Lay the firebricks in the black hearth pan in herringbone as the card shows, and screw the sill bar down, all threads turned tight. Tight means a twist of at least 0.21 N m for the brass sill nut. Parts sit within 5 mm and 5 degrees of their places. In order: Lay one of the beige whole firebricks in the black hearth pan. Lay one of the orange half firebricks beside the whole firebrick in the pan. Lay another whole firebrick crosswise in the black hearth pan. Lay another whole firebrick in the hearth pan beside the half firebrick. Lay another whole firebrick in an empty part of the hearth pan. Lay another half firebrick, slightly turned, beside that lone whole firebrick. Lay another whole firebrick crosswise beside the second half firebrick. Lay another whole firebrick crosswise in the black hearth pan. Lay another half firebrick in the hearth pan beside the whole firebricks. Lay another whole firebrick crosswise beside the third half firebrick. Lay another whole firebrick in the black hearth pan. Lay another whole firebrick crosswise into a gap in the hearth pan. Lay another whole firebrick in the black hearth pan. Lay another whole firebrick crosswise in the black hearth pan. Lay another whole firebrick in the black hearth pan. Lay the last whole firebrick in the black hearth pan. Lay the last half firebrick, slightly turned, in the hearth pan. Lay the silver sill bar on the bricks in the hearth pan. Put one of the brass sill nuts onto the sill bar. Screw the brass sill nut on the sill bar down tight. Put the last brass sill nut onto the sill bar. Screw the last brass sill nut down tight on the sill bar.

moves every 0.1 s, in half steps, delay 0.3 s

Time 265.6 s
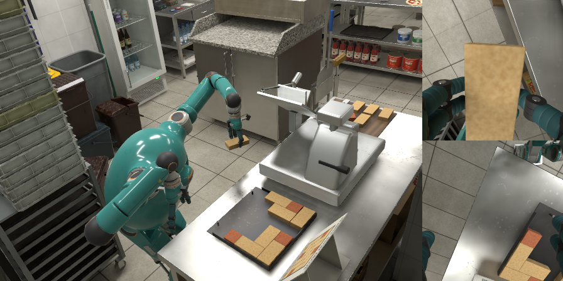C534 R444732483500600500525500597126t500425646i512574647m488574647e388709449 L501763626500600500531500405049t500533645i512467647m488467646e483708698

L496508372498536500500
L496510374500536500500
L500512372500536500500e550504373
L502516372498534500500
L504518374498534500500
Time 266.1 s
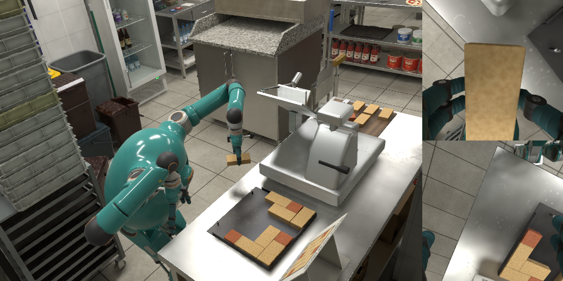C534 R444732483499600500525500597126t500425646i512574647m488574647e388708449 L501764592500600501497501400049t500533645i512467647m488467646e507709665

L504518374498536500500
L506522374498534500500
L510526374498534498500
L511528376498534498500
L511528378498534500500
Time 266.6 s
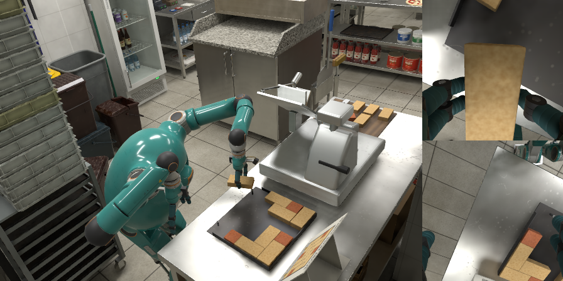C534 R444732482500600500525500597126t500425646i512574647m488574647e388709449 L501770556499600501465500406049t500533645i512467647m488467646e513713630

L513530381498534500500
L515530389498532500500
L511524415498524498500
L509516442498516498500
L508506472
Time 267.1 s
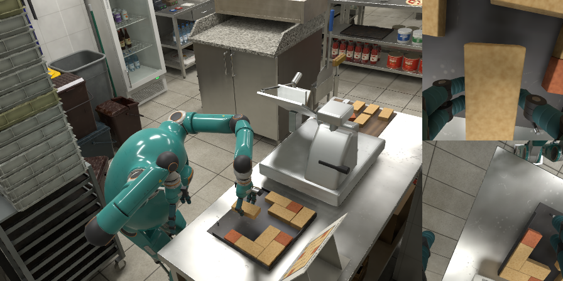C534 R444732482500600500525500597126t500425646i512574647m488574647e388709449 L504779523499600501437500422049t500533645i512467647m488467646e503721597

hold
hold
L502498500498500500500
L500500500
L500512500
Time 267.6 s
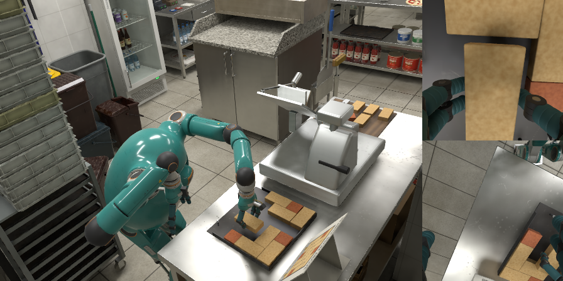C534 R444732483500600500524500597126t500425646i512574647m488574647e388709449 L505781515500600501432500427049t500533645i512467647m488467646e498723589

L500526498
L498536498
L500538498
L504530498
L506520496t500481495i500516496m500515497
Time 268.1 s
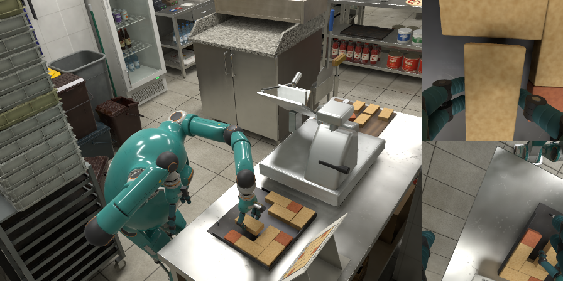C534 R444732482500600500525500597126t500425646i512574647m488574647e388709449 L505786515500600500431500427049t500533645i512467647m488467646e499726589

L502512496t500494499i500505499m500505499
Lt500501500i500499500m500499500
Lt500502500i500498500m500498500
Lt500503500i500497500m500497500
hold
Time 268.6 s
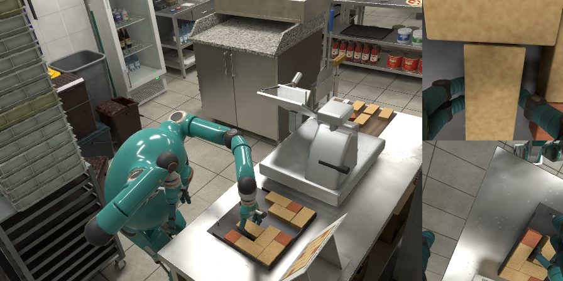C534 R444732483500600500525500597126t500425646i512574647m488574647e388709449 L506792514500600500431500427053t500534645i512465647m488464647e498729588

Lt500502500
Lt500502500m500500501
Lm500501500
L502494502492500508500m500501500
L504490502483500515500
L506488504481500519500
L504488504479500519500
L498488498483500517500
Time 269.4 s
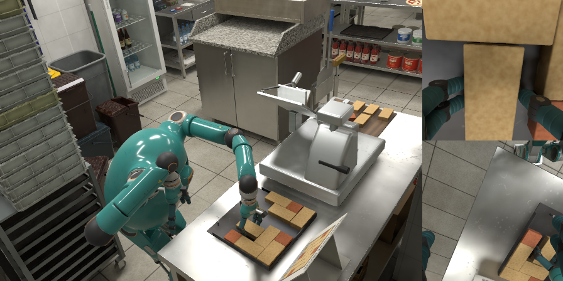C534 R444732482500600500525500597126t500425646i512574647m488574647e388709449 L506790514494600494432491427058t500537645i512463647m488463647e501730592

L492492492487500511500
L485496483494500506500i500501500
L481500481i500501500
L483500481
L487500487
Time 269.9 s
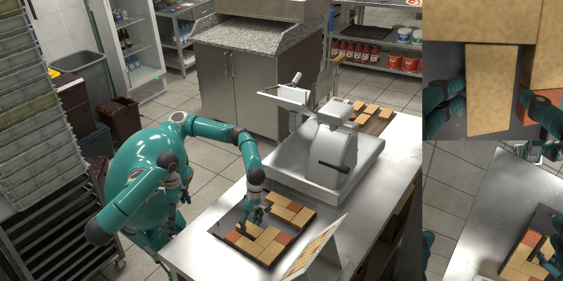C534 R444732483500600500525500597126t500425646i512574647m488574647e388709449 L505788512482596480434473430058t500538645i512462647m488463647e505733598

L492500494
hold
L498500498
Li500502500
L500496500
L502480506
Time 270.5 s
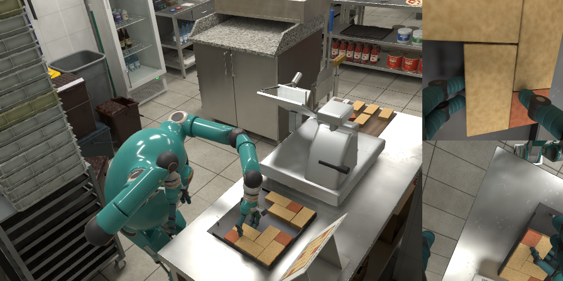C534 R444732483500600500525500597126t500425646i512574647m488574647e388709449 L502788510482596481434474430059t500538645i512462647m488462647e503732595

L505464520500498500500m500502500
L505458554500496500500
L505462590502496498500t500505501i500496500m500496500
L503466614502494498500t500513500i500487500m500487500e543472611
L501468624504492498500t500521500i500479500m500479500
L500470628504492498500t500524500i500476500m500476500
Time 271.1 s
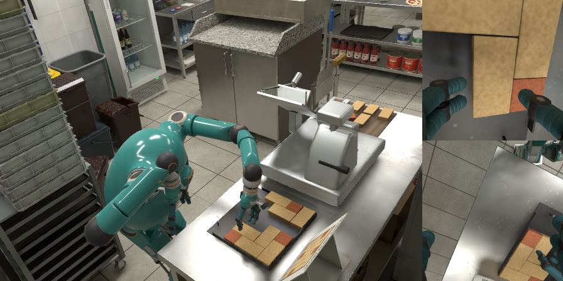C534 R444732482500600501525500597126t500425646i512574647m488574647e388709449 L503780518483597480435474429057t500538645i512464647m488463647e509728607

L502474628504494498500t500519500i500480500m500480500
L504476628506494500500t500512500i500487499m500487499
L506476629506492500500t500506499
L508478631504492498500t500503500
L508480631504494498500t500501500e471480622
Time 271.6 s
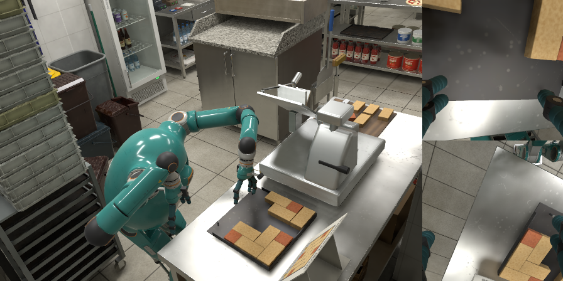C534 R444732482500600501525500597126t500425646i512574647m488574647e388709449 L503772552487597482439477424112t500565646i512436647m488436647e515722640

L510480629506494498500e459476622
L512482629506492498500
L514484629506492498500
L516490629506492500500
L520488629504492500500
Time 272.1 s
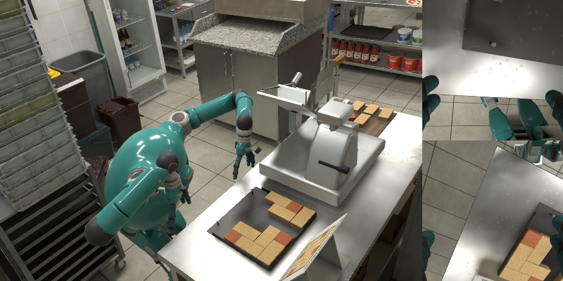C534 R444732482500600500525500597126t500425646i512574647m488574647e388708449 L506766587491598484445481419119t500569646i512433647m488432646e505717674

L520490629504492498500
L522492626506492498500
L524496626506492498500
L526498626506492498500
L528498626506492498500
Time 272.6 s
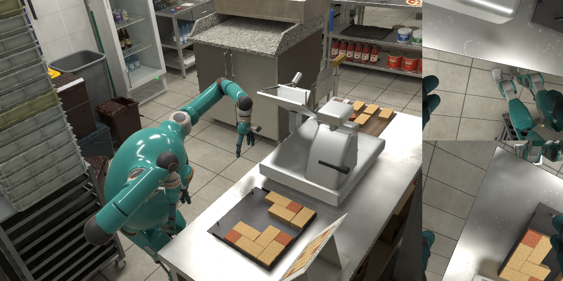C534 R444732483500600500525500597126t500425646i512574647m488574647e388708449 L511763623493599487451485414119t500569646i512433646m488432646e482713701

L530502626506490498500
L533504624504490496500
L537506622504492496500e457494513
L539510623506492498500
L541512621506492498500
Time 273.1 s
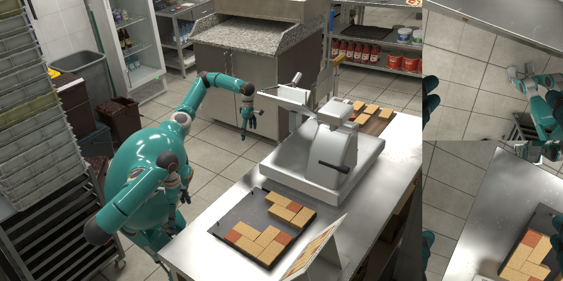C534 R444732482500600500525500597126t500425646i512574647m488574647e388708449 L519763658496599491459490410119t500569646i512433646m488432646e461708710

L543514621506490496500
L547518619506490496500
L549522617506490498500
L549524611506492498500
L548524603506492496500
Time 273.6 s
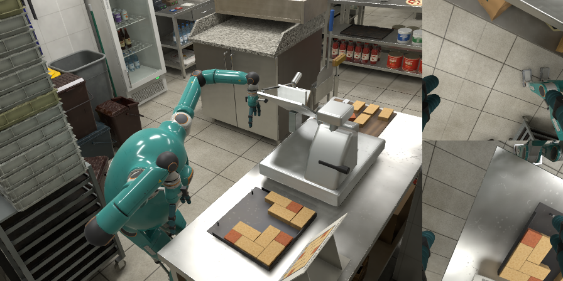C534 R444732482500600500525500597126t500425646i512574647m488574647e388709449 L530766692498600495466494406119t500569646i512433646m488432646e459708711

L539520579506494498500
L527514554504496498500
L517506525
L506502506
hold
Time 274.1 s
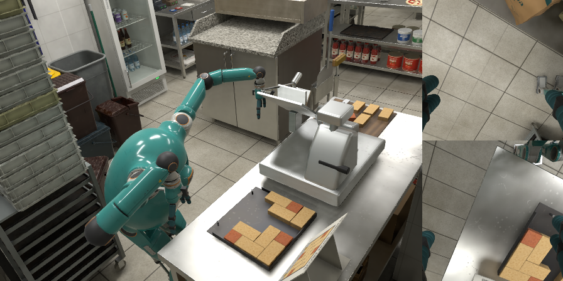C534 R444732483500600500525500597126t500425646i512574647m488574647e388709449 L542772719499600499473498404119t500569646i512433646m488432646e469714709

hold
hold
B500502499
B501505497
B501508496
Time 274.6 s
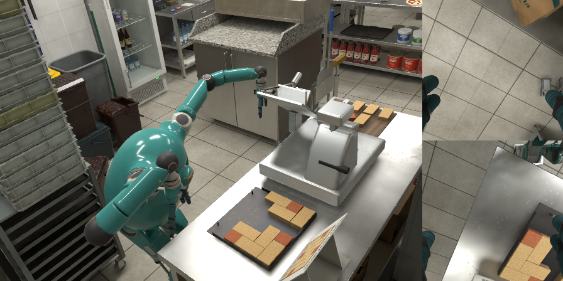C534 R444732482500600500525500597126t500425646i512574647m488574647e388709449 L543772721500600500473500404119t500569646i512433646m488432646e469714709

B502510495
B502512494
B502514492
B503517491
B503519490
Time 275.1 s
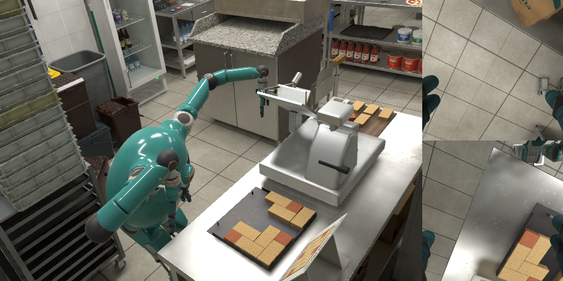C534 R444732486500600500526500597126t500425646i512574647m488574647e388709453 L547772723500600500472500404119t500569646i512433646m488432646e473714712

B503521489
B504523487
B504525486
B504526485
B505528485
